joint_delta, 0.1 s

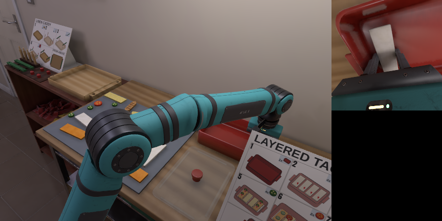R joints 5 22 77 0 81 -26, 874 -64 23, 0 0 -100, -37 93 0, 47. Camera 208 -360 620, 48 67 -57, 82 -56 3

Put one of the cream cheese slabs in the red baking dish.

R500500503500498500497
